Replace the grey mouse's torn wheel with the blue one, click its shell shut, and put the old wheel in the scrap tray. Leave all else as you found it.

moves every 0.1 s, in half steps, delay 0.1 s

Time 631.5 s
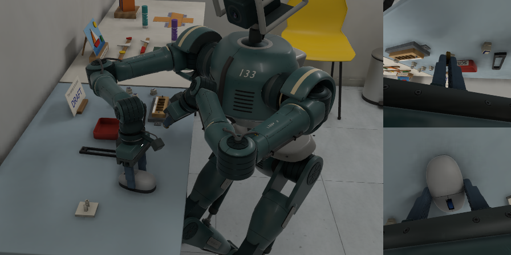C531 R469696504505600497464499407057e437650574 L487683559452576543433500425006e531647463

R499450503
R498420507501498502500
R492420531 L500500500
R483434559500496500500
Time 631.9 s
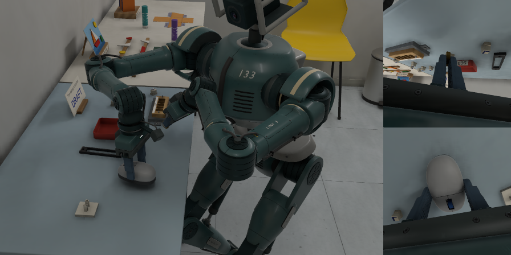C531 R469687505505600498464500407057e436645573 L487683559452576543433500425006e531646463

R471456591500494500500e474472586
R466476612502492499500e474468611
R465486621502492499500e481482626
R466488623502492499500e492496631 L498502501
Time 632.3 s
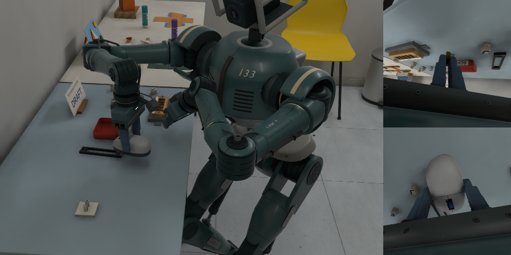C531 R463676526505600498469500405057e430637598 L487683559452576543433500426006e531646463

R464488625502492499500e505502632 L485502505
R464488625502492499500e518498638 L467500510
R464490624500492500500 L447502517
R464488624500492500500 L427500522
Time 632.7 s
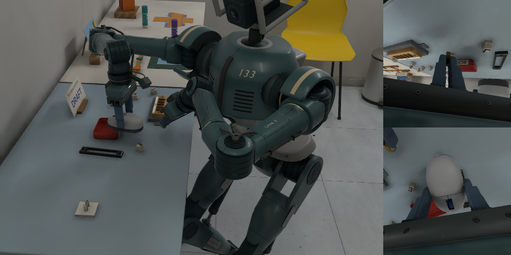C531 R455673553505600498475499403057e434638627 L482683560452576543433500426006e528646466

R464490624502492499500 L410502526
R464490624502492499500 L398502530
R464488624502492499500 L394502532
R464488624502492499500 L396502531
